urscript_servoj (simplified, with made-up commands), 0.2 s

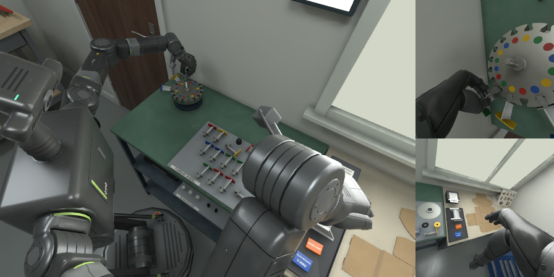R joints 120 45 -71 78 -98 102 -148, 501 -285 541, 0 0 -100, 100 0 0, 96, tips 15 -12 123, 21 106 124, 4 106 125, -13 107 122, -28 104 102. L joints 56 82 -65 68 84 -54 -34, 407 680 106, -20 38 -90, -93 20 29, 1, tips 16 -39 124, 24 -55 125, 6 -54 125, -10 -43 56, -22 -42 51. Torso joints 341. Base. Camera 299 -385 943, 12 58 -80, 98 -22 -1
right: servoj([2.0998, 0.7828, -1.2349, 1.3673, -1.7141, 1.7882, -2.5886])
right: rq_move(0)
right: set_thumb([0.015, -0.012, 0.123])
right: set_index([0.021, 0.106, 0.124])
right: set_middle([0.004, 0.106, 0.125])
right: set_ring([-0.013, 0.107, 0.122])
right: set_little([-0.028, 0.104, 0.102])
left: servoj([0.9810, 1.4340, -1.1350, 1.1939, 1.4705, -0.9450, -0.5902])
left: rq_move(253)
left: set_thumb([0.016, -0.039, 0.124])
left: set_index([0.024, -0.055, 0.125])
left: set_middle([0.006, -0.054, 0.125])
left: set_ring([-0.010, -0.043, 0.056])
left: set_little([-0.022, -0.042, 0.051])
set_torso([0.341])
set_base([0.000, 0.000, 0.0000])

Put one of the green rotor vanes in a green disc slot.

left: servoj([0.9746, 1.4328, -1.1375, 1.1927, 1.4710, -0.9364, -0.5881])
left: rq_move(255)
left: set_thumb([0.017, -0.055, 0.118])
left: set_index([0.022, -0.047, 0.122])
left: set_middle([0.006, -0.046, 0.121])
set_base([0.000, 0.000, -0.0003])
